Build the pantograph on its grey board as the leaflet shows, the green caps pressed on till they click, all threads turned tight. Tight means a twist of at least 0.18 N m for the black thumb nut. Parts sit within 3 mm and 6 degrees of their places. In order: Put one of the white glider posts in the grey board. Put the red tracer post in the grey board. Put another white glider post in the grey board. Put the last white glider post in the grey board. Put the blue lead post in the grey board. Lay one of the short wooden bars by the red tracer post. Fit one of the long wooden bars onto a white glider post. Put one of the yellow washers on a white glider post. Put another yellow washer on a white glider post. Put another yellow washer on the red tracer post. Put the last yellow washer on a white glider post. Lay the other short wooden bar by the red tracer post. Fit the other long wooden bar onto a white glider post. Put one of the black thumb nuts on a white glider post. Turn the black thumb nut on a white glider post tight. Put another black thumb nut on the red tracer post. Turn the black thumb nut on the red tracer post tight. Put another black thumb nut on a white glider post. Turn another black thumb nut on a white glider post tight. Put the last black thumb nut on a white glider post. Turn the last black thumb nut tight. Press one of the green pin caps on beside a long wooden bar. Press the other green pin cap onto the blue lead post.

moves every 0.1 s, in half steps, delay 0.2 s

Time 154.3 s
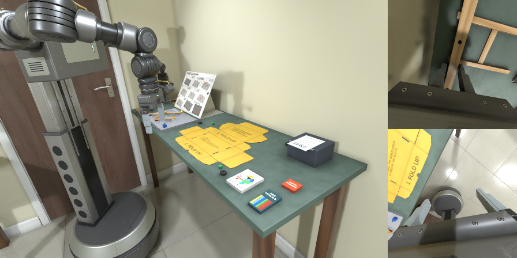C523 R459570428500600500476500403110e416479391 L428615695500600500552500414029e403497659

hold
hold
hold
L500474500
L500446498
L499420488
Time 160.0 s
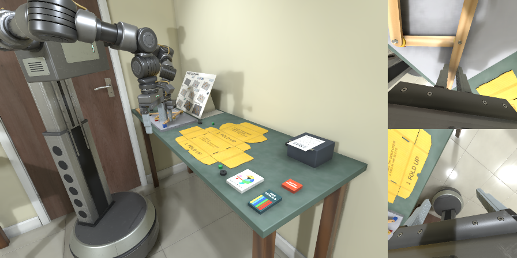C523 R459570428500600500476500403110e416479391 L451609549500600500593500462019e451514604

hold
hold
L500502500500500500510
hold
hold
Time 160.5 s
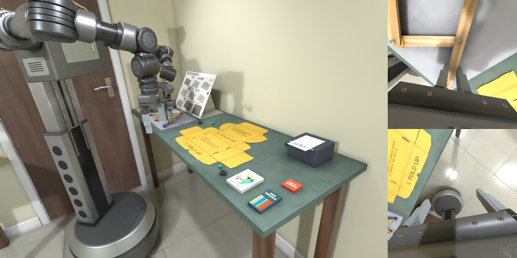C523 R459570428500600500476500403110e416479391 L451610549500600500592500462021e451515605

hold
L500486500
L500464500
L496448508
L491444520e511452517
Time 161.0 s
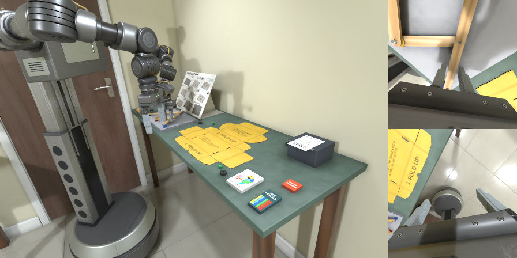C523 R459570428500600500476500403110e416479391 L451607549500600500592500462029e452513605

L482456533500492500511e507448526
L475478549500480500500
L466494566500472502500
L457504584500468502500
L453506595500464500500
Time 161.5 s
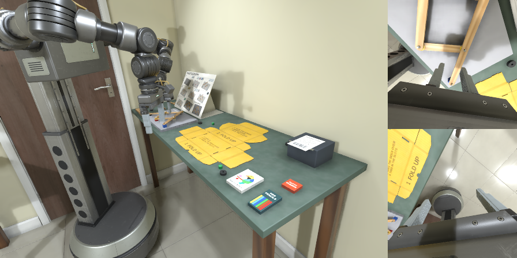C523 R459570428500600500476500403110e416479391 L446598560500600500596500474040e450504615

L450506599500464500500
L450504599500466500500
L450506597500466500500
L451506595500466500500
L450506597500464500500
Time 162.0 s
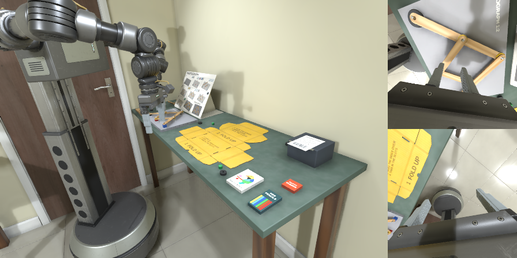C523 R459570428500600500476500403110e416479391 L433599585500600500600500506040e432501640

L450504597500464500500
L450504599500466500500
L450504597500466500500
L450506597500466500500
L452506597500466500500
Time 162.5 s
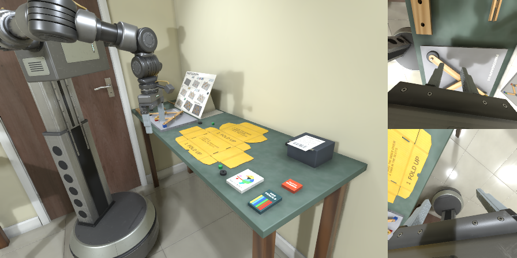C523 R459570428500600500476500403110e416479391 L420601612500600500593500537040e407491658

L450504597500464500500
L453504591500466500500
L462504578500472500500
Re500500502 L471502558500480500500e463478508
L482502537500486500500
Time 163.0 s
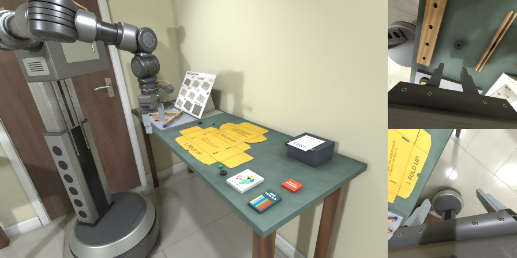C523 R459570428500600500476500403110e416479391 L408602636500600500577500563040e391479665

L489502523500492500500
L491500516500494500500
L493500510
hold
hold
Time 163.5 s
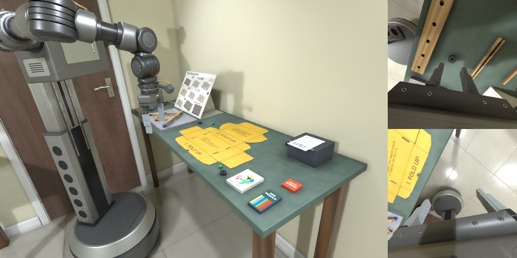C523 R459570428500600500476500403110e416479391 L404602642500600500572500570040e387476665

hold
L498520500
L496542500
L496554500
L498554500
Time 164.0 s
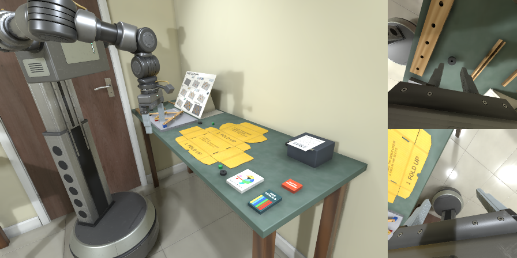C523 R459570428500600500476500403110e416479391 L404607643500600500572500569040e389479665

L500544500
L498532500
L500516498
hold
L500500500
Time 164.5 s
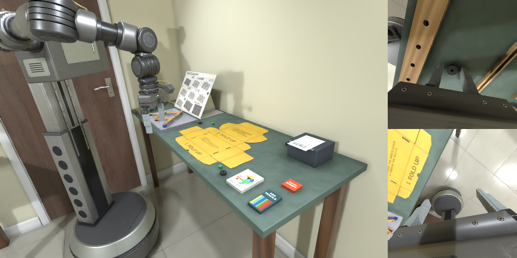C523 R459570428500600500476500403110e416479391 L404617643500600500572500569040e396487663

L500500500500500500460
hold
hold
hold
hold
hold
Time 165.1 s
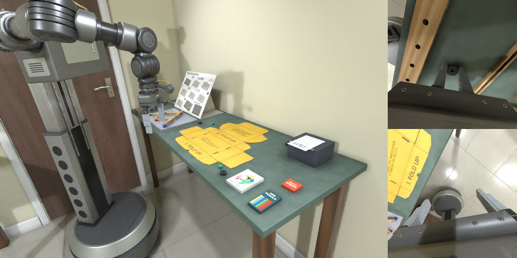C523 R459570428500600500476500403110e416479391 L404617643500600500572500569025e396488663

L500474500
L500448498
L507422490
L515412479500496500500
L532434460500474502500
L552468439500452502500
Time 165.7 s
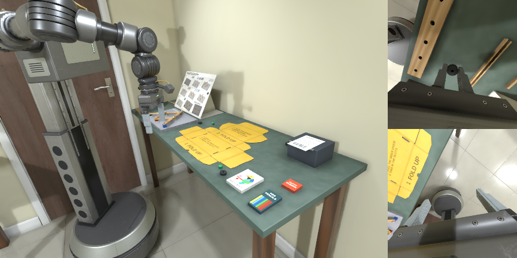C523 R459570428500600500476500403110e416479391 L405602640501600500571500570025e388477665

L567496422500442500500
L575508410500438500500
L577510406500438500500e594558467
L575510408500440500500e599552457
L577508410500440500500
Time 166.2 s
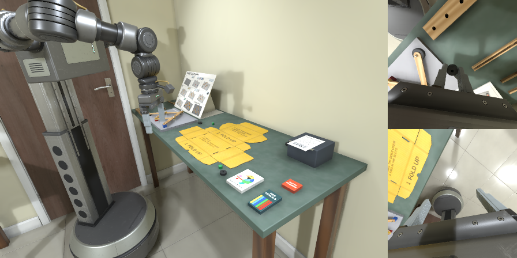C523 R459570429500600500476500403110e416479391 L422600620500600500528500596025e402487661

L569510412500442500500
L560508425500450500500
L547506443500460500500
L528504464500474500500
L515502481500486500500
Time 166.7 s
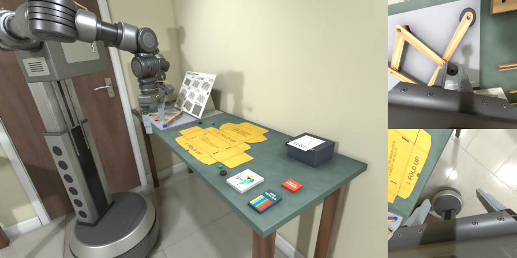C523 R459570428500600500476500403110e417479391 L439602600500600500482500598025e423498648

L504500492
hold
hold
L500500500
hold
L496502500
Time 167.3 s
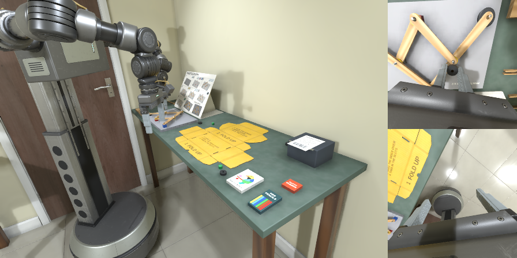C523 R459570428500600500476500403110e417479391 L441602597500600500476500597025e426499646

L494504498
L492506498
L492506500
L492506500
L492506498
L494508498
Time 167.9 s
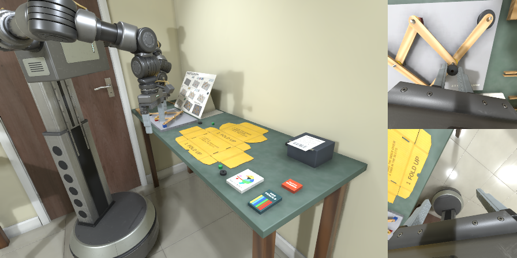C523 R459570428500600500476500403110e416479391 L440603597499600500476500597025e426500646

L498510500
L500510500
L500510500500506500500
L500506500500544500500
L500500500500584500500
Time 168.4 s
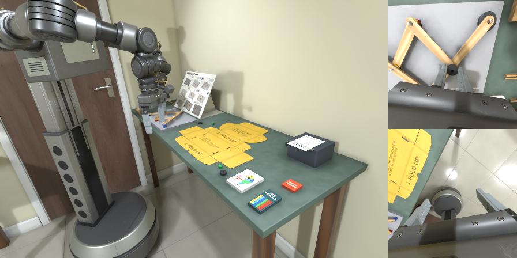C523 R459570428500600500476500403110e416479391 L439606596500600500476500597025e426501645

L500500500500476500500
hold
hold
hold
hold
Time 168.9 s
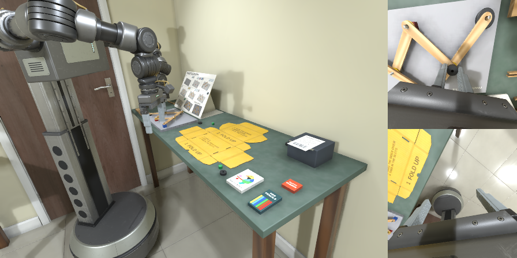C523 R459570428500600500476500403110e417479391 L439606597499600500478500598025e425502645

hold
L500500500500496500510
L500500500500492500508
L500500500500490500500
L500500500500490500500
L500500500500488500500
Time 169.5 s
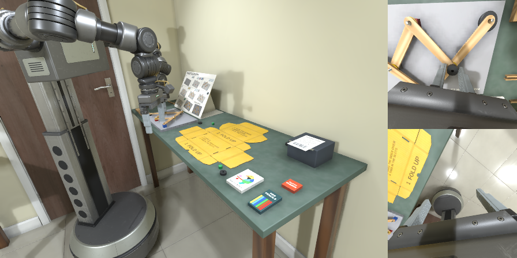C523 R459570428500600500476500403110e417479391 L439606597499600500474500596033e425502645

L500500500500488500500
L498500500500490500500
L498500500500490500500
L500500500500490500500
L500498500500488500500
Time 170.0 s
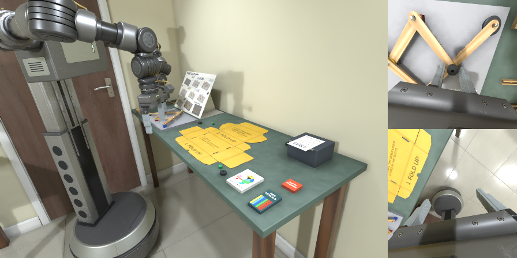C523 R459570428500600500476500403110e416479391 L439606597499600500464500593033e425502646

L500498500500488500500
L500500500500490500500
L500502492500492500500e496512500
L501502488498492500500e478538501
L500500496500490500500e457554510
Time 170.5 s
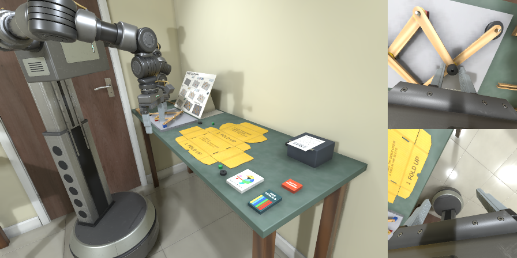C523 R459570428500600500476500403110e417479391 L439606596499600500455500589033e425503646

L502498502500488498500e448564507
L504498496500490498500e448574497
L504500498500490500500e442584491
L497502510500488500500e440572491
L497502512e460540496
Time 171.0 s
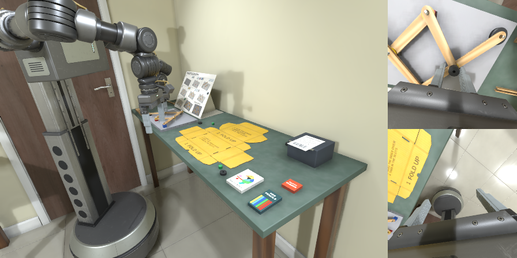C523 R459570428500600500476500403110e416479391 L439606595499600500447500585033e412521646

L500500506500496498500
hold
hold
hold
hold
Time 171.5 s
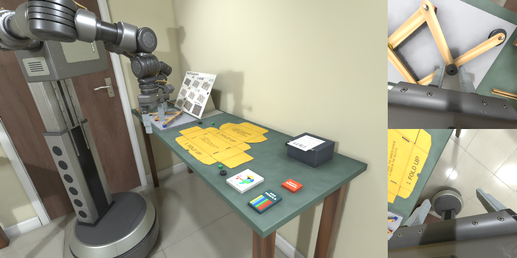C523 R459570428500600500476500403110e417479391 L439606597500600500444500583033e406525645

L500498498500514500500e510492501
L500498498500528500500e516484503
L502498498500534500500e516480505
L500500500500534500500e516478505
L500500500500532500500e516478505
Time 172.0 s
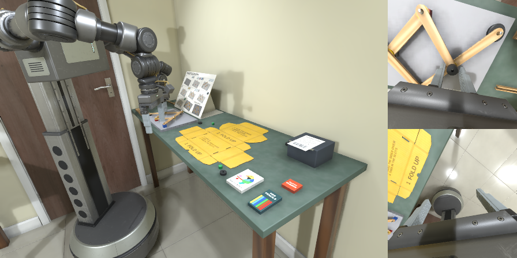C523 R459570428500600500476500403110e417479391 L439606597500600500458500591033e409523646

L500498500500528500467
L500498498500520500500e510486501
L500500500500510500500
L500500500
hold
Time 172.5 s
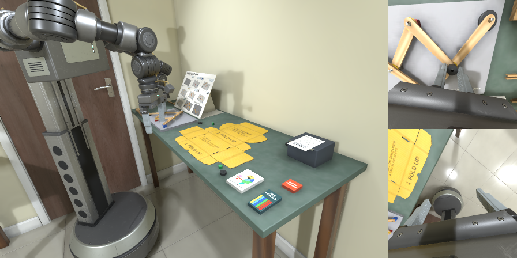C523 R459570428500600500476500403110e417479391 L439606597500600500478500598025e412519647

hold
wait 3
L500500500500544500500e514482503
L500500500500588500500
L500500500500608500500
L500500500500608500500
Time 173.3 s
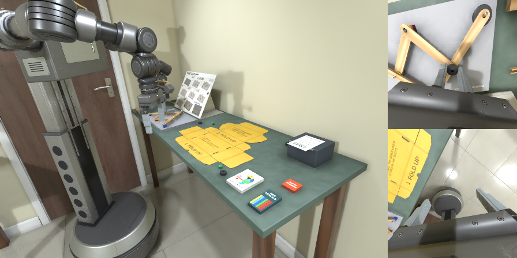C523 R459570428500600500476500403110e417479391 L439606597500600500509500600025e413516647

L500500500500608500500
L502500500500608500500
L502500500500610498500
L502500500500610498500
L502500500500608498500
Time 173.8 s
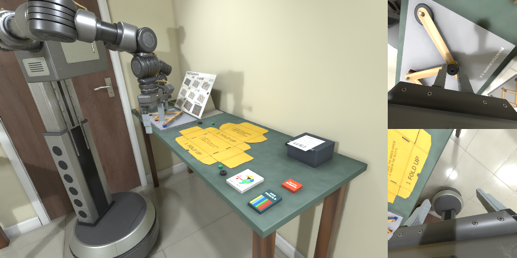C523 R459570428500600500476500403110e416479391 L439606596499600500588500547025e414515647

L502500500500610498500
L502500500500610498500e506490500
L504500500500608498500
L504500500500608498500
L502500500500608498500
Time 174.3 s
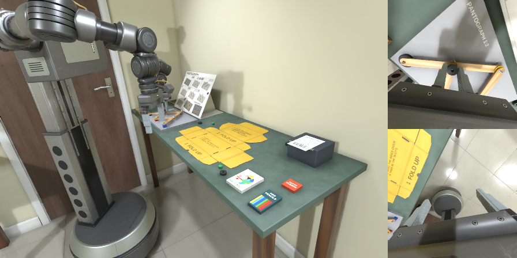C523 R459570428500600500476500403110e417479391 L439606596500600500587500451025e415514647

L502500500500608498500
L502500498500608500500
L502500498500610500500
L502500498500610498500
L502500498498608498500
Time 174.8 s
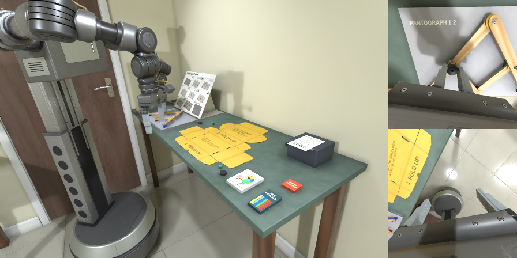C523 R459570428500600500476500403110e417479391 L439606597500600500507500400025e416513647

L502500498498608500500
L502500498500610500500
L500500498500608500500
L500500498498610500500
L500500498498610500500
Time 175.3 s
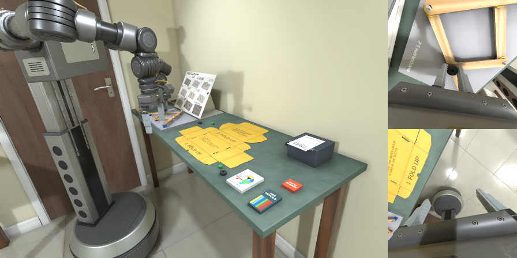C523 R459570428500600500476500403110e417479391 L439606597500600500420500440025e416512647

L500500498498608500500
L500500498500608500500
L500500498500610500500e508490500
L500500498500604500510
L500500498498570500508
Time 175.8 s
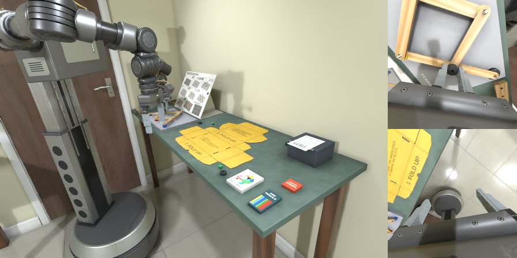C523 R459570428500600500476500403110e417479391 L439606597500600500406500535025e418511647

L500500500498532500500
L498500502500510500500
hold
L500500500
hold
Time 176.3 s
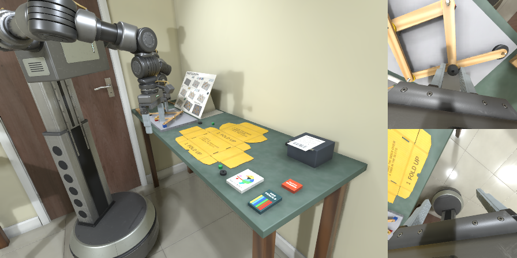C523 R459570428500600500476500403110e417479391 L439606596500600500423500563033e418510647

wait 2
L500500500500456500500
L500500500500412500500
L500500500500394500500
L500498500500394500500
L498500500500394500500
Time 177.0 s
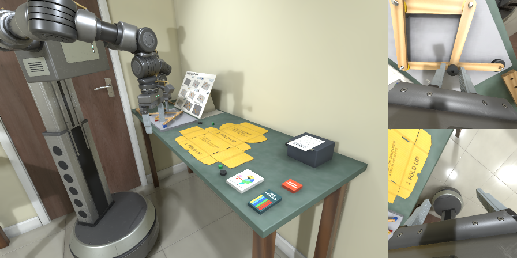C523 R459570428500600500476500403110e417479391 L439606596500600500402500518033e417511647

L500500500500394500500
L500500500500394500500
L500500500500394500500
L500500500500394500500
L500500500500394500500
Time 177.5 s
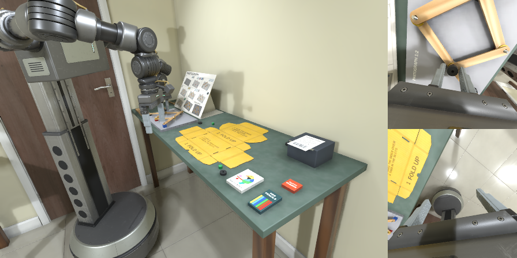C523 R459570428500600500476500403110e417479391 L439606596500600500430500429033e416512648

L500498500500394500500
L498500500500394500500
L500500500500394500500
L500500500500394500500
L500500500500394500500e502500498
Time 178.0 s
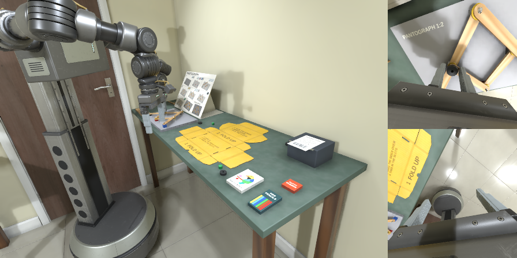C523 R459570428500600500476500403110e417479391 L439606597500600499520499402033e415513648

L500500498500394500500
L500498500500394500500
L498500500500394500500
L500500500500392500500
L500500500500392500500
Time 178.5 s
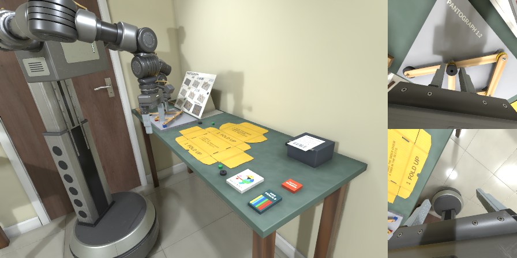C523 R459570428500600500476500403110e416479391 L439606597501600500592499460033e415514648

L500500500500394500500
L498500500500394502500
L500500500500394500500
L500500500500394500500
L500500500500394500500
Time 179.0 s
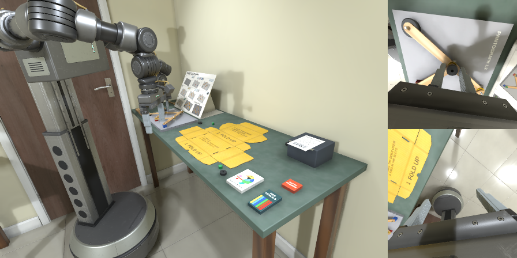C523 R459570428500600500476500403110e416479391 L439606597500600500584500554033e414516647

L500498500500394500500
L500500500500394500500
L500500500500400500467
L500500500500432500500e502498500
L498500500500468500500
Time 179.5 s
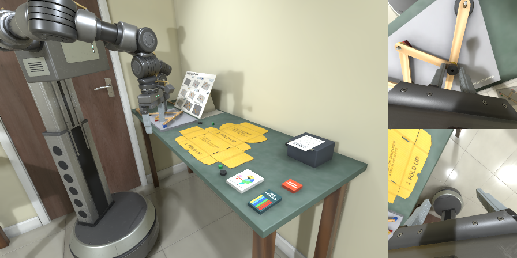C523 R459570428500600500476500403110e416479391 L439606597500600500504500600033e413517647

hold
hold
hold
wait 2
L500500498500542500500
L500500498500586500500
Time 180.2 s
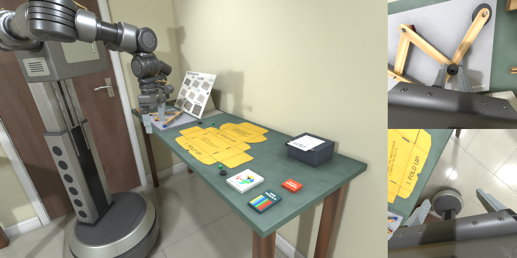C523 R459570428500600500476500403110e417479391 L439606597500600500490500599025e413517647

L500500500500604500500
L500500500500606500500
L500500500500608500500
L500500500500606500500
L500500500500606500500
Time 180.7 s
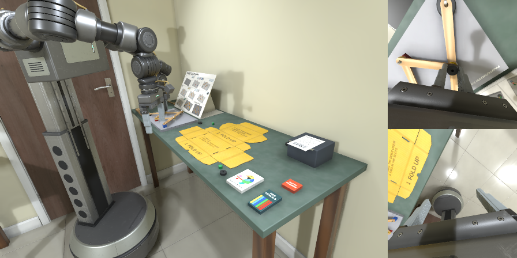C523 R459570428500600500476500403110e416479391 L439607596500600500563500577025e414516647

L502500500500606500500
L502500500500606500500
L502500500500606500500
L502500500500608498500
L502500500500606498500
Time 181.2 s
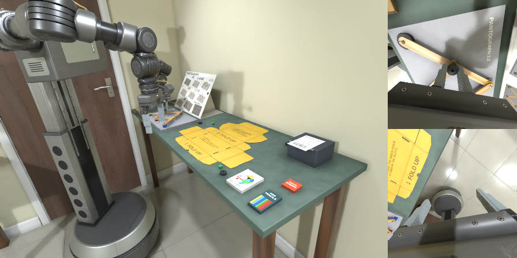C523 R459570428500600500476500403110e416479391 L439607596499600500600501491025e415515647

L502500500500606498500
L502500500500606498500e506490500
L502500500500608498500
L504500500500606498500
L502500500500606500500
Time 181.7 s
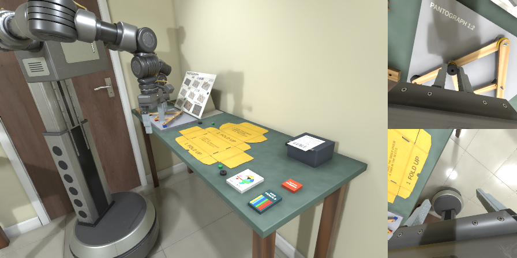C523 R459570428500600500476500403110e417479391 L438607596500600500549500413025e415513647

L502500500500608500500
L502500498500608500500
L502500498500606498500
L502500498498606498500
L502500498498606500500
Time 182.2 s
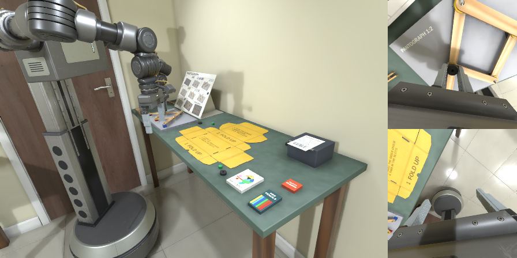C523 R459570428500600500476500403110e417479391 L439607597499600500455500411025e416513647

L502500498500606500500
L502500498500608500500
L500500498498608500500
L500500498498606500500
L500500498498606500500
